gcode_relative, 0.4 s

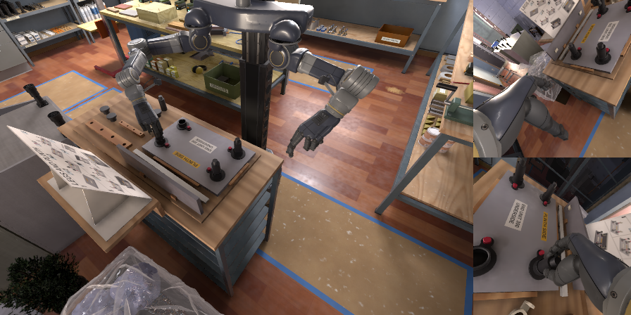R 523 -170 953, 0 0 -100, 47 88 0, 23, tips 15 26 124, 23 63 125, 7 65 125, -10 43 55, -22 42 51. L 448 440 1069, 0 0 -100, -79 62 0, 96, tips 15 12 123, 23 -106 124, 6 -106 125, -10 -40 66, -22 -39 60. Base. Camera 1001 509 1605, -57 -34 -75, -48 88 -4

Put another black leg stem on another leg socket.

T1 G91 G1 X-0.2 Y-0.7 Z-11.0 A0.0 B0.0 C0.0 S7.2
T1 M100 (thumb) 0.9 1.0 -1.0
T1 M100 (middle) -0.1 -0.7 -1.1
T2 G91 G1 X-1.0 Y0.2 Z0.3
